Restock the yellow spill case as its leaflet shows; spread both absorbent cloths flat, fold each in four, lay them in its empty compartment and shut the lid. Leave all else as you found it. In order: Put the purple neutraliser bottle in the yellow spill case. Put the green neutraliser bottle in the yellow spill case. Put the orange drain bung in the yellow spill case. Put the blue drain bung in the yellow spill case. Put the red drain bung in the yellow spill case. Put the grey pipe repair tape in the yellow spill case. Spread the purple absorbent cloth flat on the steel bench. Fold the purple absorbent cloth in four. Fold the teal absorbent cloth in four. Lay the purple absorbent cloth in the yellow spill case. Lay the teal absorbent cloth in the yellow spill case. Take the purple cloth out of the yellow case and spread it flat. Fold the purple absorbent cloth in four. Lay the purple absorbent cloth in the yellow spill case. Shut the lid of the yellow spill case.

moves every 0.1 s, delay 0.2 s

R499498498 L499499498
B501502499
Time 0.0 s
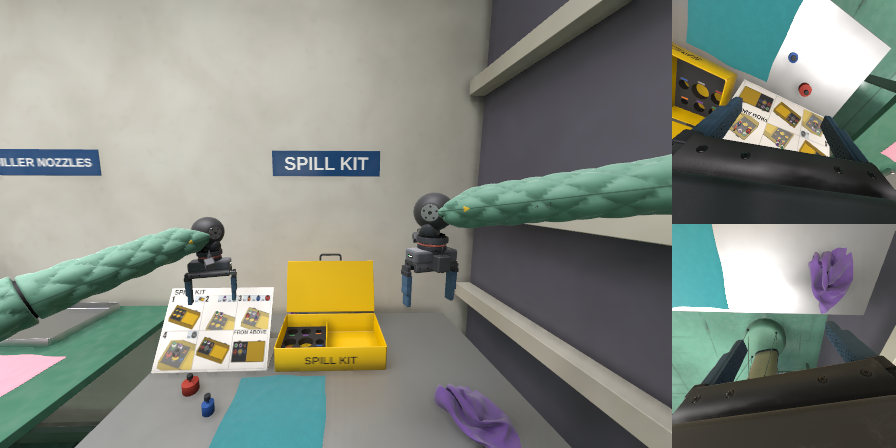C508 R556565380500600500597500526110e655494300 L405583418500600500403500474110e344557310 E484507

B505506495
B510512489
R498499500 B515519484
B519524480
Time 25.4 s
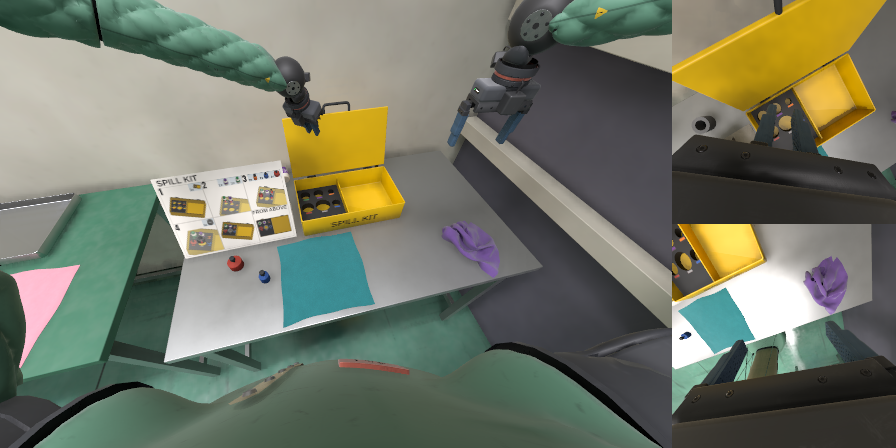C552 R584578369500600500600500507110e667485281 L482613434522590538587500450022e380506343 E495552

L499533498e499541513
L498532499e505531512
L500533498e510525512
L500534498e511526512
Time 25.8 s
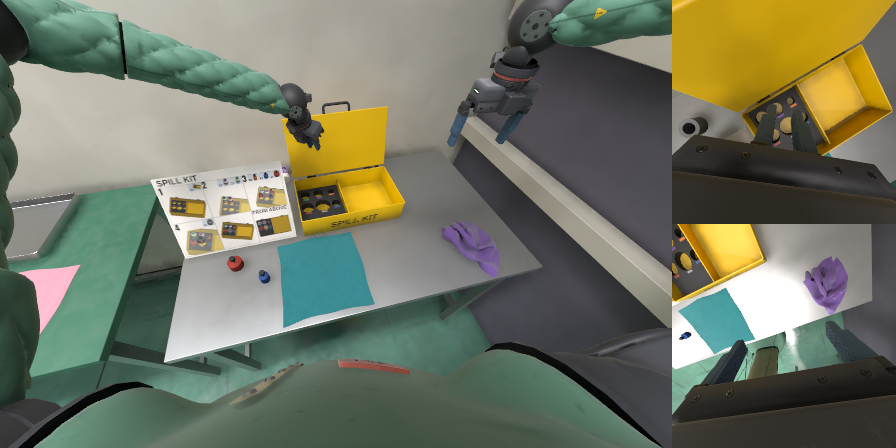C552 R584578369500600500600500507110e667485281 L482627434522590538587500450022e379518347 E495552

L499532499e506531510
L499533498e501542509
L499533498e501542508
L498533498e506534508
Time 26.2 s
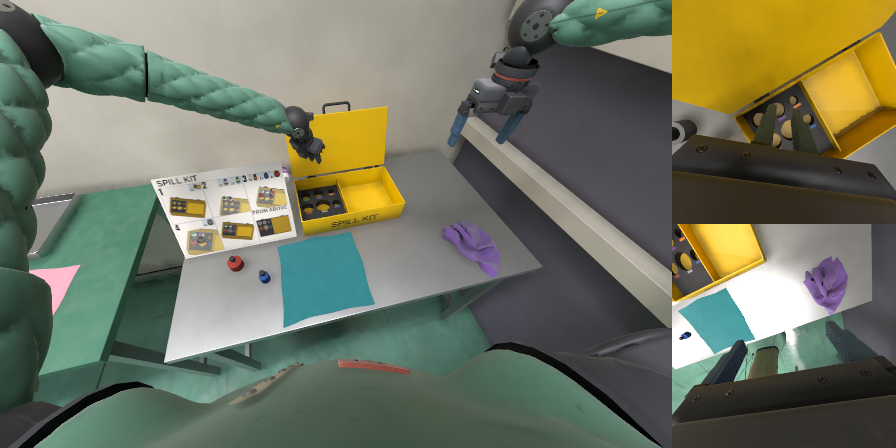C552 R584578369500600500600500507110e667485281 L482642434522590538587500450022e379529350 E495552

L498531499
L500527499
L500516498
hold
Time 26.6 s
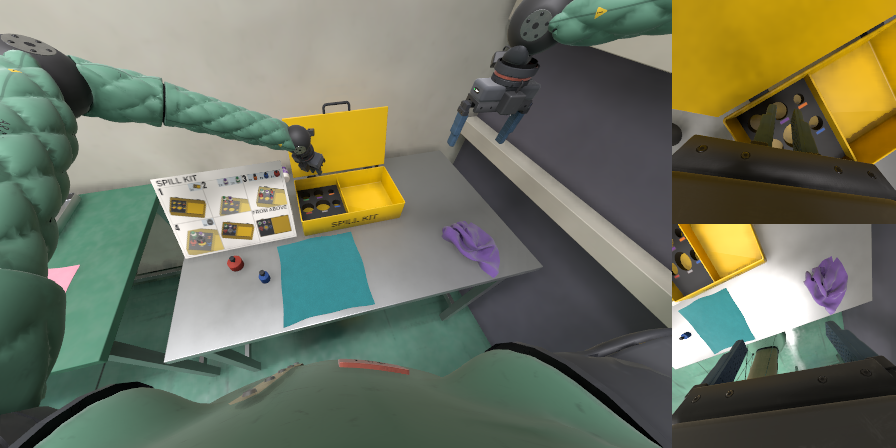C553 R584578369500600500600500507110e667485281 L482656434522590538587500450022e380540352 E495552

hold
hold
L499488497499505501504
L498476494499511502509
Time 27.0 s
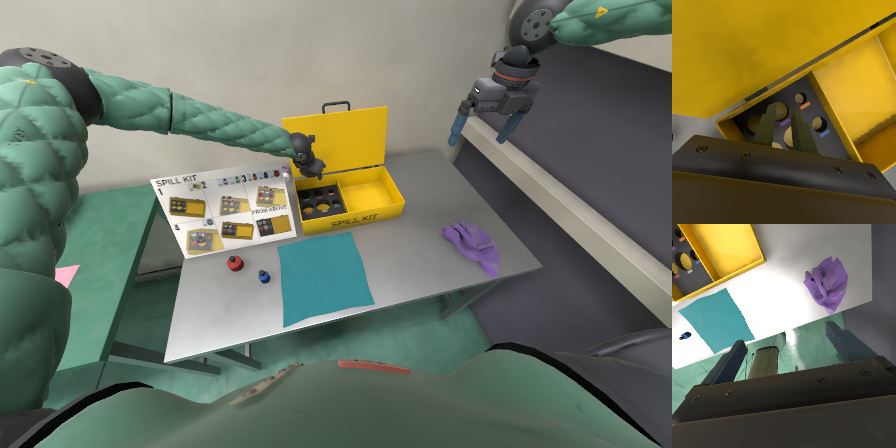C552 R584578369500600500600500507110e667485281 L482657434522590538587500450022e380541352 E495552

L498466492499515503500e496483496
L497462490498518503505e494484495
L496461491497519503500e492488494
L493462491497519503505
